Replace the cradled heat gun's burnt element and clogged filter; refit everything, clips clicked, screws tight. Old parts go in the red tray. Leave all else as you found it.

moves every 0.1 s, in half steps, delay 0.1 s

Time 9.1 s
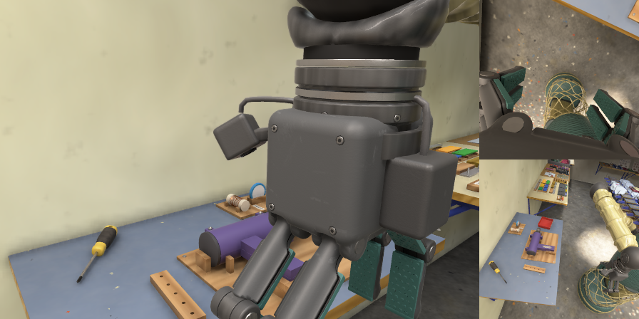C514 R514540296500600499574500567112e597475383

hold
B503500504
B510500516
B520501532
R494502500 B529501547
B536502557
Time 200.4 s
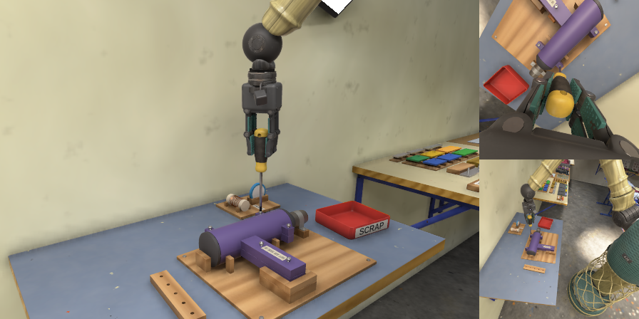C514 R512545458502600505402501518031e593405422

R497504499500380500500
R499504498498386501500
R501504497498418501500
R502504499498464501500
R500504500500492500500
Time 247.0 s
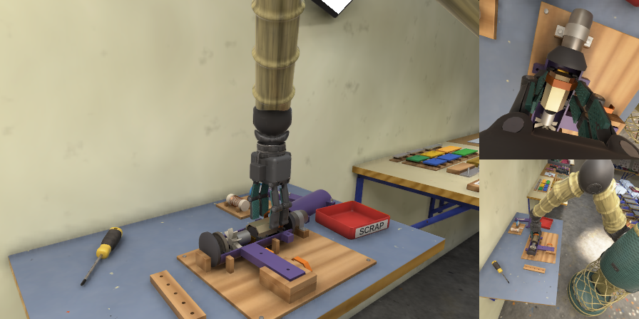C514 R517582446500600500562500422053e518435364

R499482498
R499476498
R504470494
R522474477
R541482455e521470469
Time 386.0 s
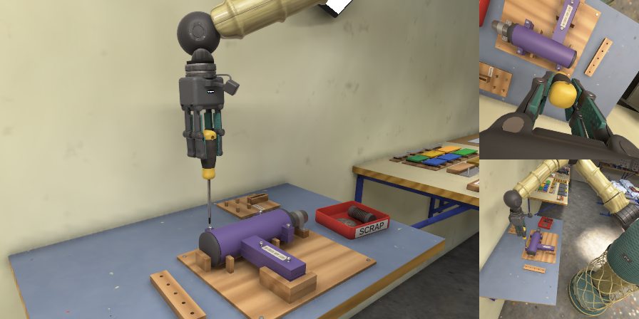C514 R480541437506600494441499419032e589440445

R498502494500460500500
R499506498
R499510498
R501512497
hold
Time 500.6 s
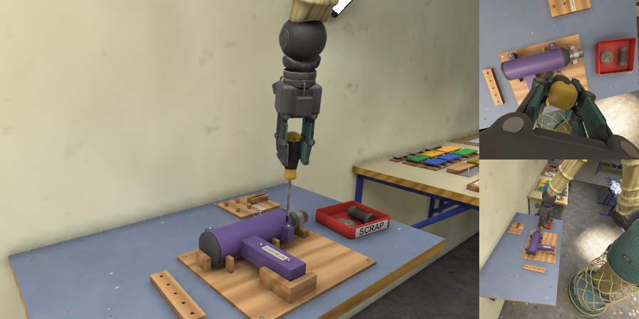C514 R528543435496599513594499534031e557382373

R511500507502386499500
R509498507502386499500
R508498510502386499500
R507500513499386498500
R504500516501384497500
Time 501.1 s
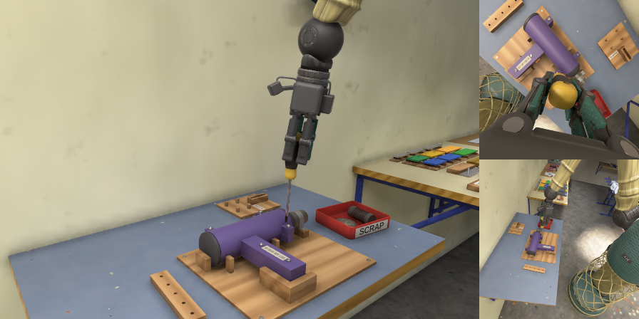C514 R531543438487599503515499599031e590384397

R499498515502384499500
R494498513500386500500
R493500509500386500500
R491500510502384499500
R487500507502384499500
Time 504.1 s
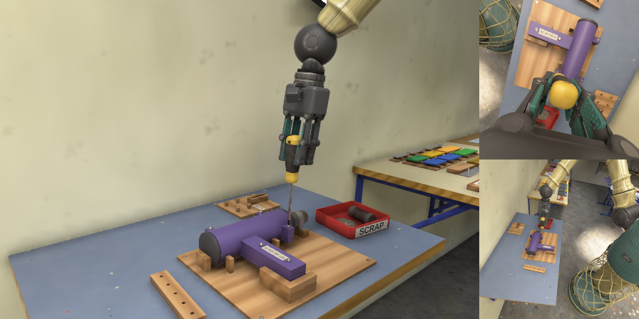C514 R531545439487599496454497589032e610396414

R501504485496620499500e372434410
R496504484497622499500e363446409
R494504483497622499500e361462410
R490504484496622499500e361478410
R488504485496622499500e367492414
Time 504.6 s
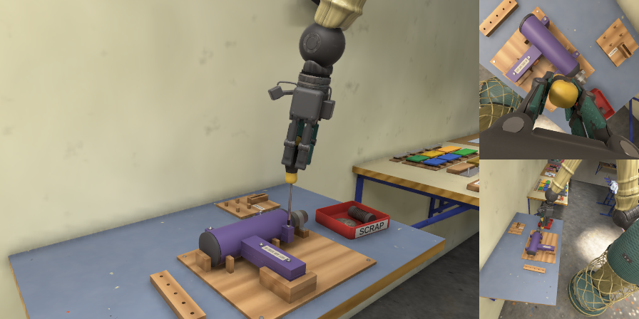C514 R530545436489599511560498580031e576382389

R485504488494622500500e373504418
R484504491494622502500e376514421
R483504493494622502500
R482504496495620504500
R484504502496620506500
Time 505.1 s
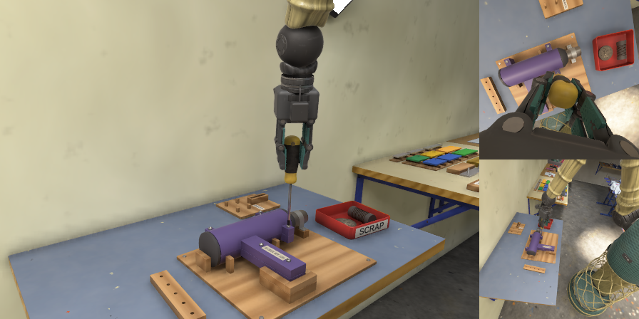C514 R526545435505599514598498480031e541387364

R485504505498622505500
R486504509499622504500
R490504512501620504500
R492506513503620503500
R497506514503622501500
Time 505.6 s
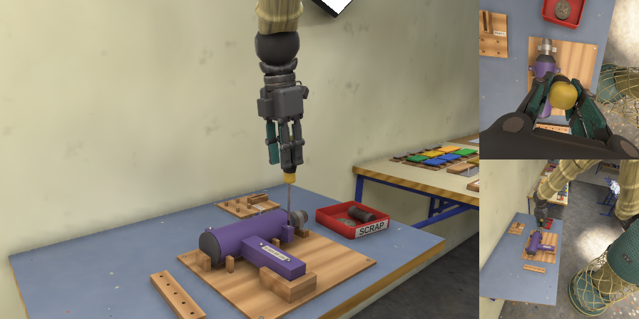C514 R524545438513599502525498403031e514404351

R501506515503622501500
R505506513502612499500
R505506507502570499500
R502506499502526499500
hold
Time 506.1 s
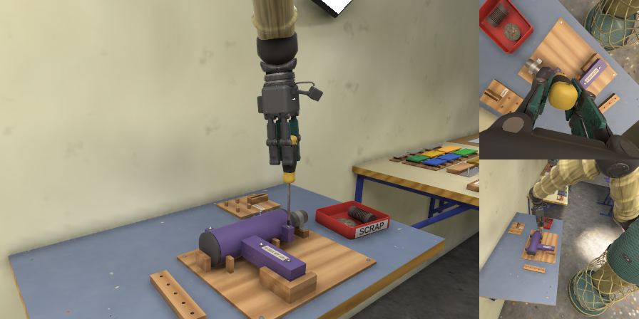C514 R524545441510599493451499413031e505415350

hold
R500496500
R500486500501492502500
R498484494501452502500
R498490488500408500500
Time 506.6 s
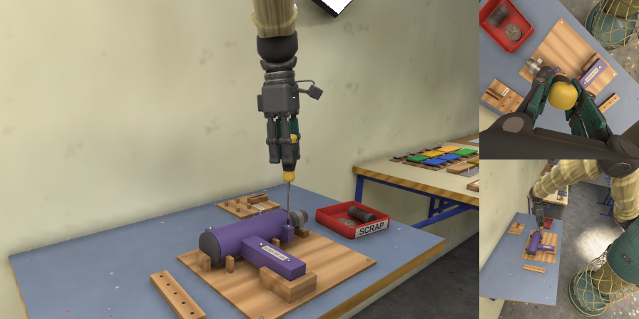C514 R524544440510599495464499407031e507412349

R500496483499388498500
R501498485501384497500
R504498488500384500500
R508498487500386500500
R511498490500386500500
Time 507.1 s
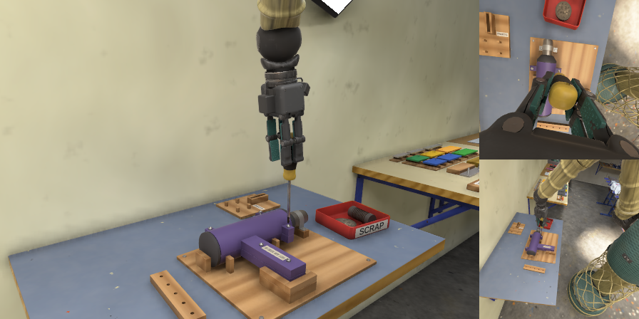C514 R525544436510599507564499423031e525395354

R512498492499384498500
R513498493499384498500
R513498495500386500500
R515498499500386500500
R514498503501386497500
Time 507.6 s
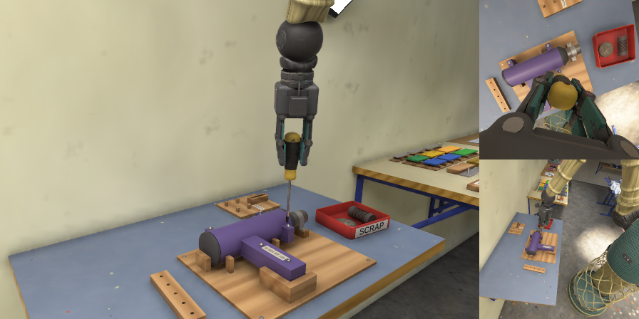C514 R528543435498599512598499520031e555382373

R513498506501384497500
R511500507500384500500
R510500509500386500500
R509500514502386499500
R503498514502386499500
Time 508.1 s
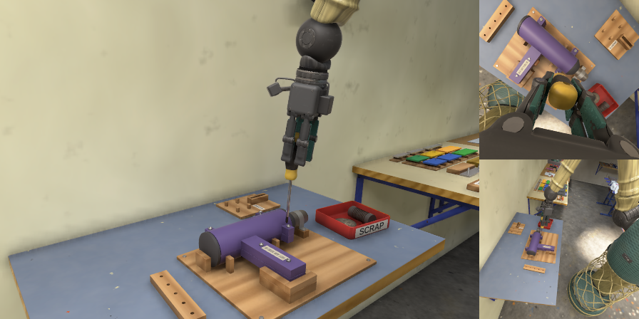C514 R531543438488599505529499596031e587383395

R500498513501386497500
R498498513501386497500
R497500514502384499500
R491500510500384500500
R488500508500386500500
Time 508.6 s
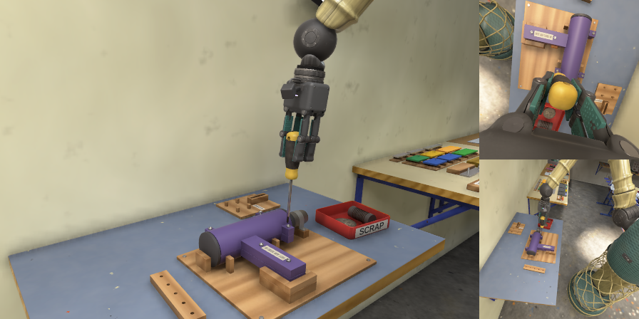C514 R530543441490599492429499571031e616400418

R487500507502386499500
R485500501502386499500e539580560
R484498497502384499500e526576554
R486498497502384499500e512566545
R487498494499386498500e503556537
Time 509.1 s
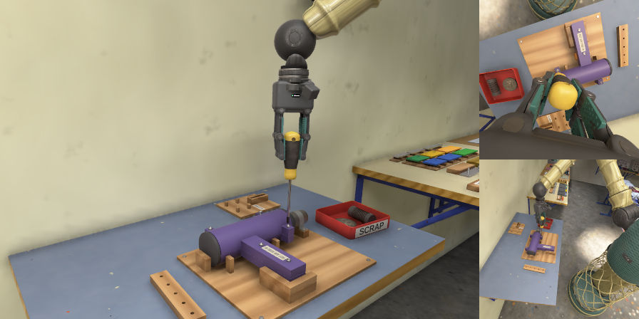C514 R526543442502599489404499471031e625420434

R488500490499388498500e496548531
R490500489500404500500e495534521
R493500492500428500500e497522514
R498502494500462500500e499514509
R499504498500486500500
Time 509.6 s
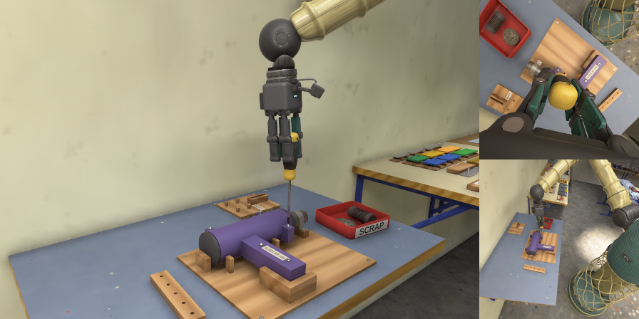C514 R524544440510599493450499414031e624429439

R499510498
R499510498
R499506498
R502504499
hold
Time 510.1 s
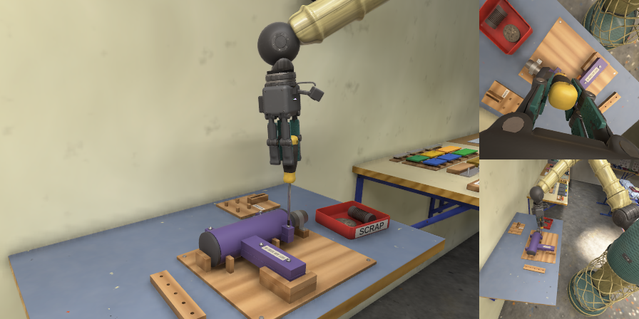C514 R524545440510599493451499413031e624429440

R500504500
R500504500500508500500
R505504502501550502500
R510506505501596502500e507474483
R513506506501618502500e504462475
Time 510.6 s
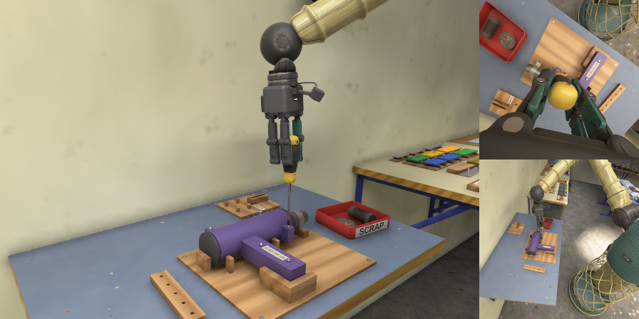C514 R525545441506599490424498435031e625426438

R514506503500622500500e499452468
R513506500498624501500
R513506495498622501500
R514506491498622501500
R511506490498622501500
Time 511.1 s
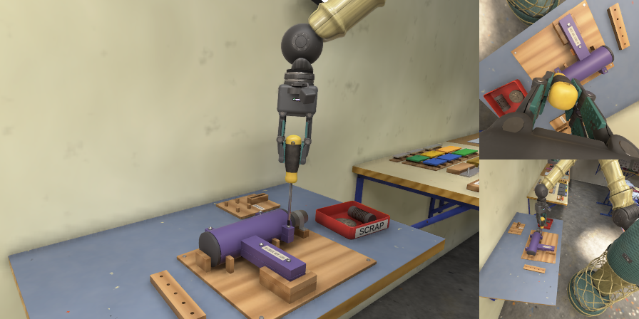C514 R529545441493599490408498540031e622409426

R508506487498624501500
R505506485497624499500
R503504484497622499500
R500504483497622499500
R496504484497622499500
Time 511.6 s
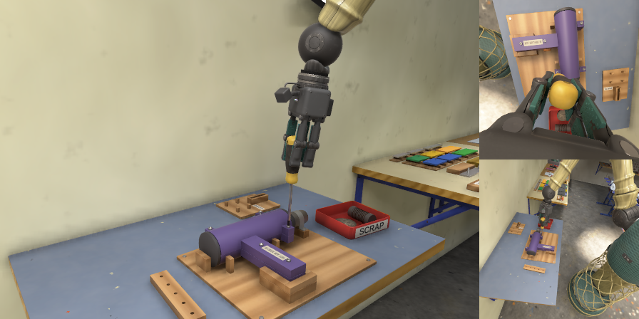C514 R531545438486599502497498600031e596388403

R494504483496622499500
R490504484496622499500
R488504485496622499500
R487504488494622500500
R486504490494618502500
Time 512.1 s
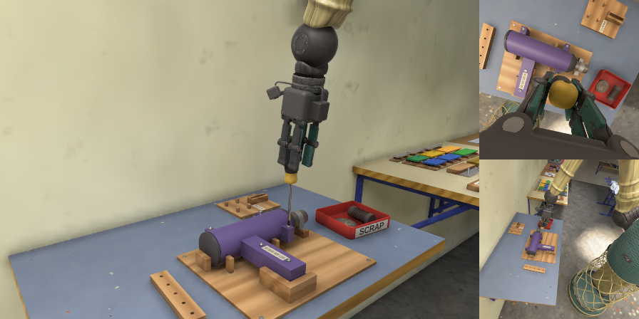C514 R529546435495599514588498547031e561382379

R487504492494592502500
R504498501500464500500
hold
hold
R501500502
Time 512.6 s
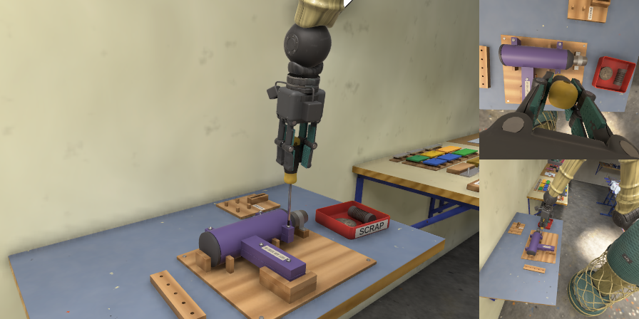C514 R529545436495599513590499543031e561382379

R495500498
R495500491506502498500
R497500491508510499500
R500496494504508501500
R502484499501490502500
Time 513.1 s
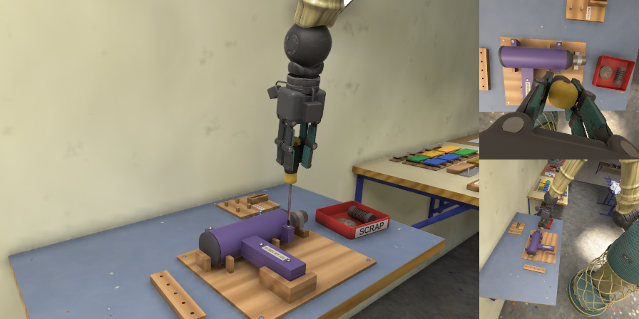C514 R528545434497599516592496539031e557382374

R503468503498460501500
R505452509497426497500
R504450516497402497500
R497456522497388497500
R491470529497384497500
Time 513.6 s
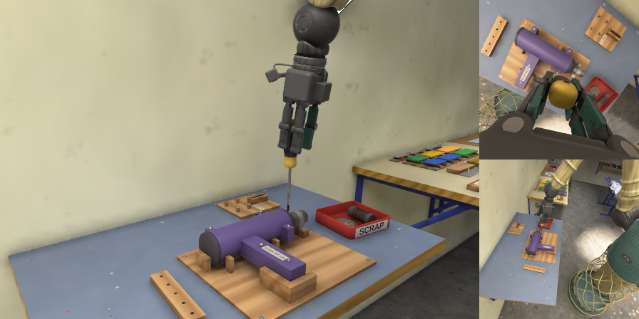C514 R529535437489599508544498590031e586379386

R485480535499386498500
R479488537500388500500
R474494539500388500500
R470500541500388500500
R466502542498386501500
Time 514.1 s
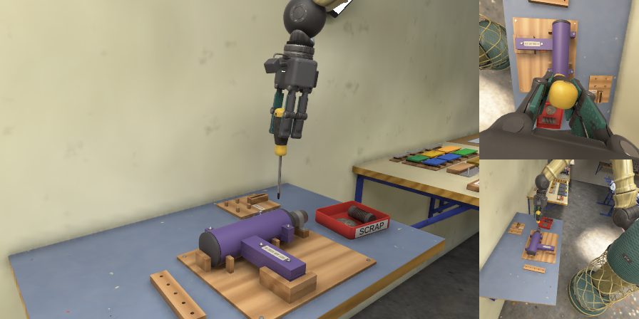C514 R523532448489599494443499582031e615397415

R464502541497384499500
R465500538499384498500
R465498532500386500500
R466498523498386501500e481574554
R467498516499386498500e471560542
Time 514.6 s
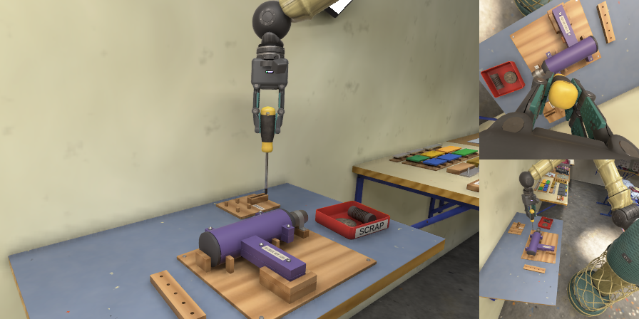C514 R514532458502599485401500489031e616422436

R474500509499396498500
R482500502499410498500
R490498495500430500500
R495498493500450500500
R498502494500474500500
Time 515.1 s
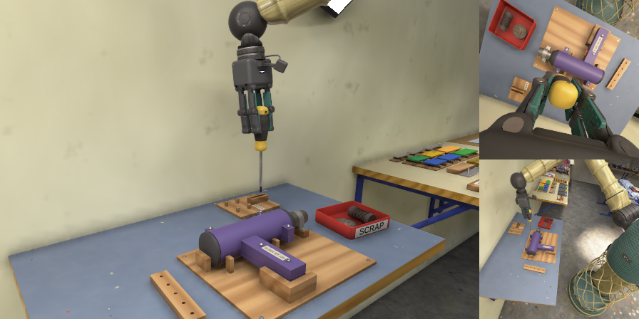C514 R509532459513599491435501424031e611428440

R499506496
R499508498
R499508498
R499506498500500500500
R499504498
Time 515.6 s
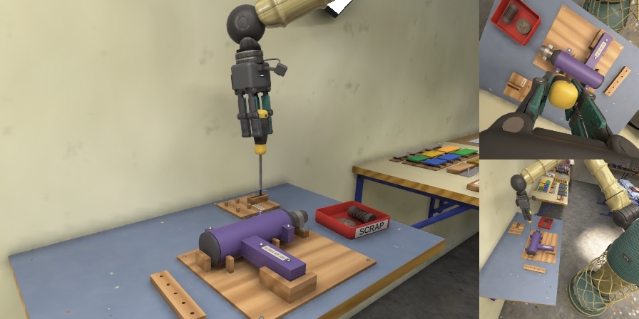C514 R509534459513599491438501422031e609429441

hold
R501502497
hold
hold
hold
R504516492e502510506
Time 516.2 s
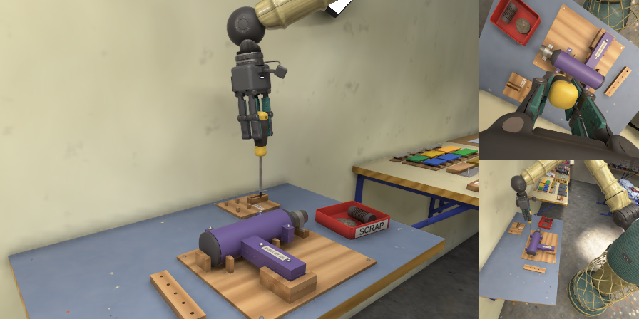C514 R509535459513599491438501422031e609429441

R506532487e501516508
R505538490
R501530496
R499522498
R501516497
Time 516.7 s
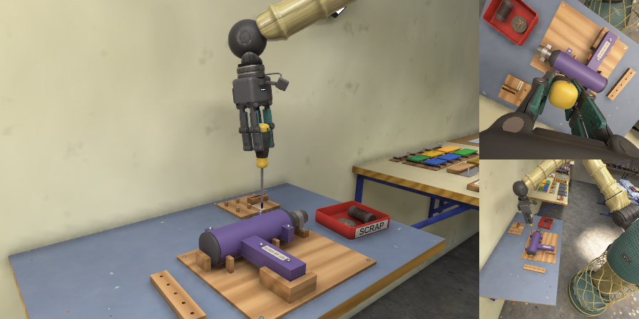C514 R510543457513599491438501422031e608432442

R502514499
R500510500
R499504498
R499502498
hold
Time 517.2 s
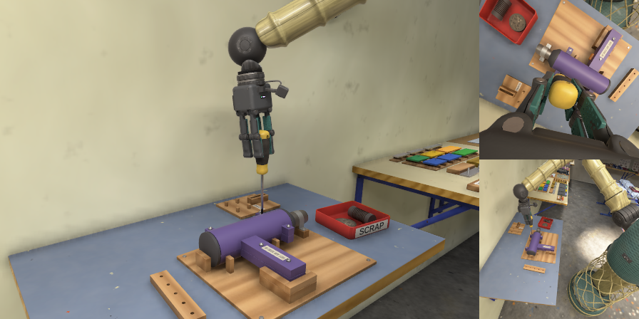C514 R510546457513599491438501422031e608433443

hold
R499492498
R499484498
R495484504
R491490510
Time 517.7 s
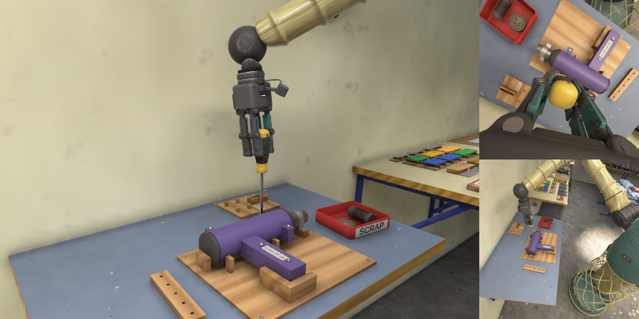C514 R510544457513599491438501422031e608432442

R490496508
R495500504
R502506499
R503508497
hold
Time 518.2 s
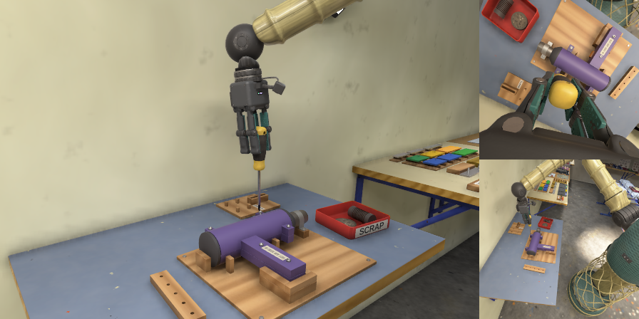C514 R509544459513599491438501422031e607432443

R499506498
hold
hold
R501502497
R501498497
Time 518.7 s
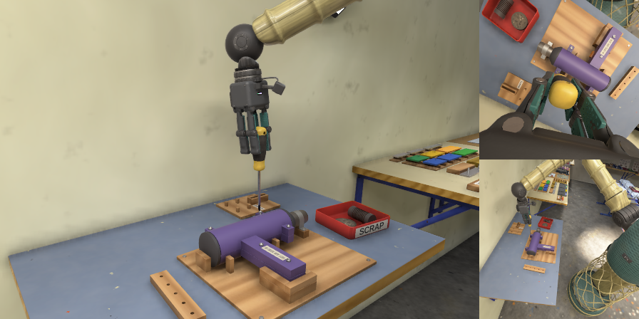C514 R509544459513599491438501422031e606432442

R503496497
R503498497
R501502496
R501506496
R499504498
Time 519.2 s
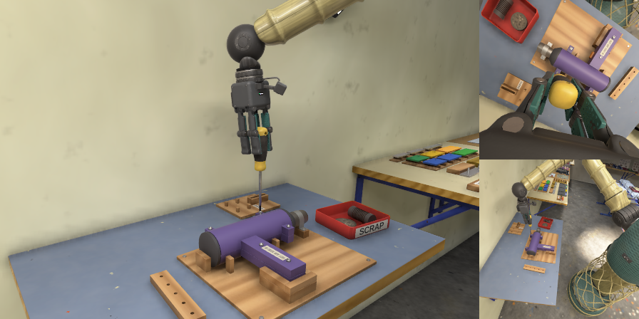C514 R509544459513599491438501422031e607432442

hold
hold
hold
R503504503500550500500e509502501
R507506508500598500500
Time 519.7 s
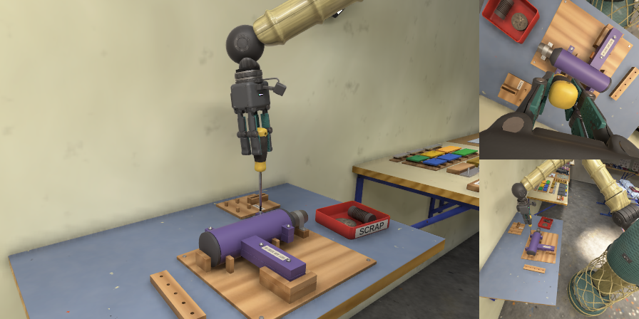C514 R509544459513599491435502424031e607432442

R511506507499620503500
R513504502501622504500
R514504497501622504500
R513504493501620502500
R511504490501620502500e493434456
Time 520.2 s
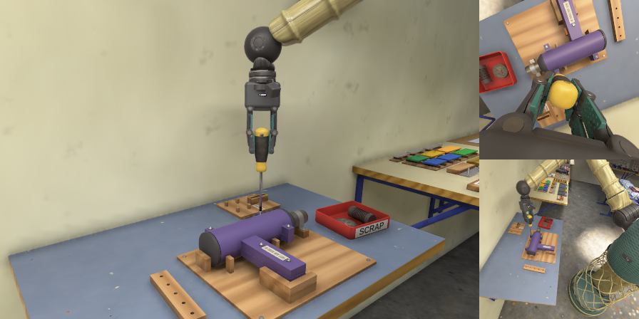C514 R513545460497599486403501523031e610421436

R508504487499622504500e474424446
R505504485499622504500e449416433
R503504484499620504500
R498504484499618503500
R496504484499616503500
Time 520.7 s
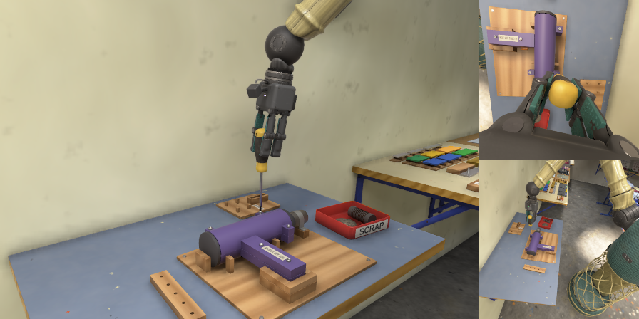C514 R515545457484599499478498598032e595399416

R495504485500616500500
R493502486498616501500
R488502485498616501500
R486502486498618501500
R483502487498620501500
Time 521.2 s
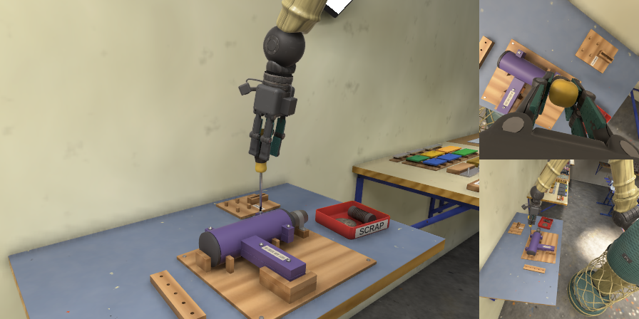C514 R514545454490598516576497565031e557389388

R481502490497622503500
R481502494497620503500
R480502499498620505500
R482502504500620506500
R484502508503620508500
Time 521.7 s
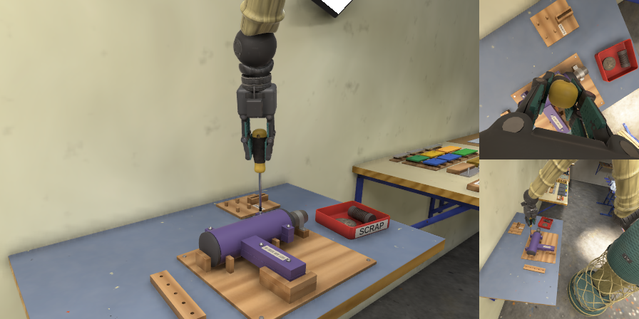C514 R510545454511598517591497459031e520402363

R487504511505620507500e417574464
R490504514506620504500
R495504515506620504500
R499504515505620502500
R503504514505620502500
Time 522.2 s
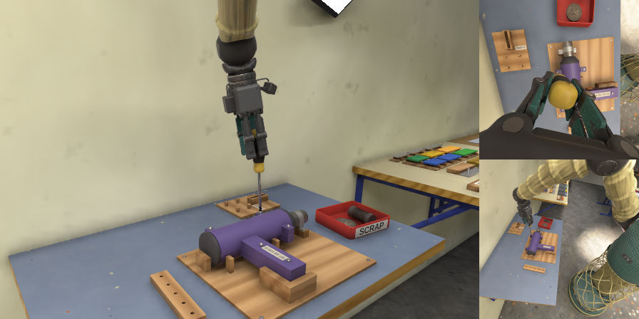C514 R507545457519598500502500400031e502422358

R506504511505616502500
R506504506503580501500
R503504501502532499500
hold
hold
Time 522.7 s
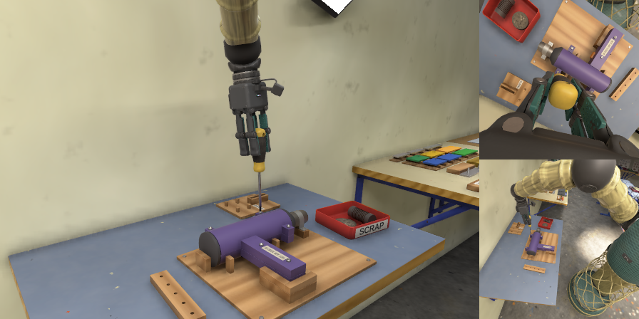C514 R508545460514599491438502422031e499428360

R501494497
R501486497501492502500
R497486492501452502500
R495490487498408501500e520462484
R496494484499388496500e528452484
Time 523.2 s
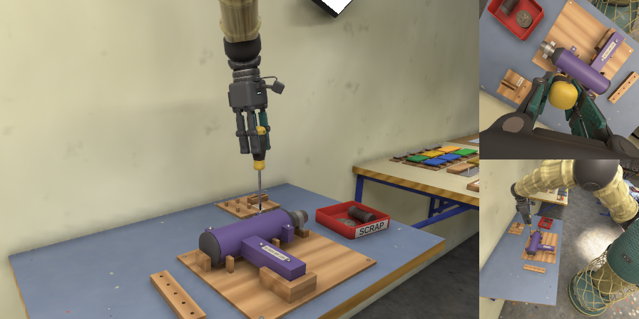C514 R508544459515599495458502409031e501423358

R499498485499384496500e539442490
R502498487497384497500
R505498485497384499500
R508498487497386499500
R510496488497384499500
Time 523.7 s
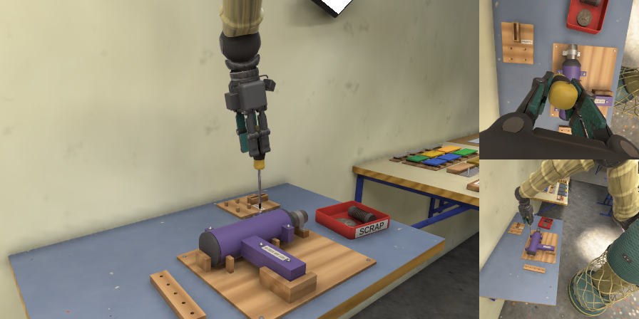C514 R509544455514598511560500420031e516405360

R512496492499384496500
R515498495499384496500
R515498499497386497500
R515498501497386499500
R514500503497384499500
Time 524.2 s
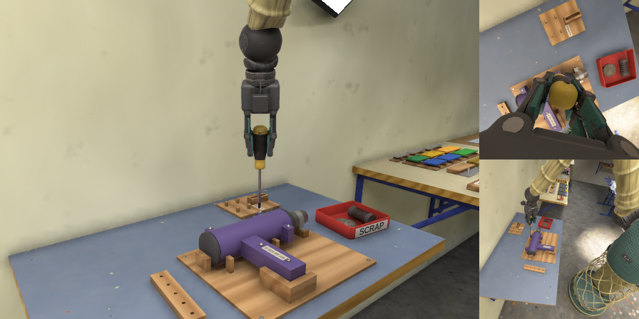C514 R512543454500599517599497515031e547390379

R513498506497384499500
R512498509499386496500
R510498509499386498500
R507500513497386499500
R504498516497386499500
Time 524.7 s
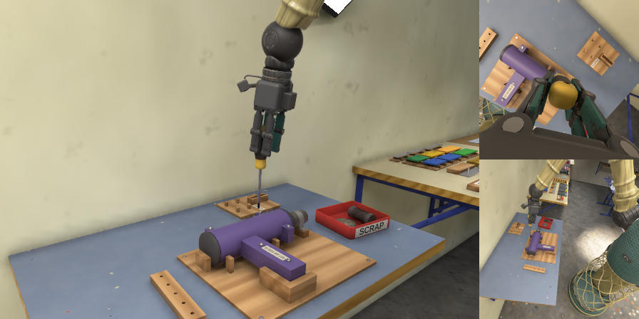C514 R515543456487599507533498594031e583393407

R501500515499386498500
R496500512499384498500
R493498509499384498500
R491498510499384498500
R490500508499386498500
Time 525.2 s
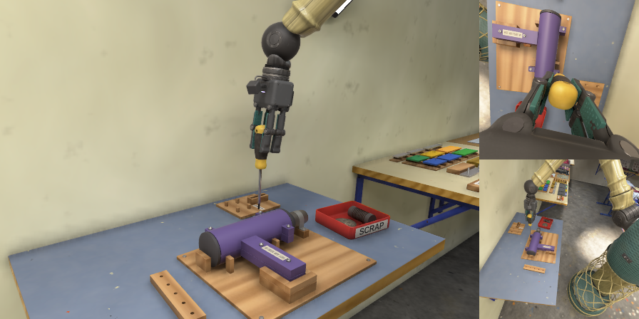C514 R514543459490599491432500574031e608412430

R487500505499386498500
R484498502499384498500
R484498497499384498500e494556536
R485498493499384498500e489546529
R487498492499388498500e484534521
